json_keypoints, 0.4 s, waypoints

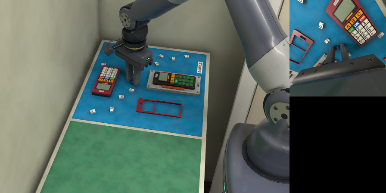R 457 -280 19, 0 -1 -100, 83 -55 0, 20. Base. Camera 318 643 772, 8 -74 -66, -99 -15 5
{"arm": {"points": [456.7, -279.3, 139.0, 440.2, -268.9, 18.9, 473.7, -291.0, 19.1]}, "base": [0.0, 0.0, 0.000]}

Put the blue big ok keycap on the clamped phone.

{"arm": {"points": [456.5, -279.1, 136.1, 445.2, -272.0, 16.0, 468.6, -287.6, 16.2]}, "base": [0.0, 0.0, 0.001]}
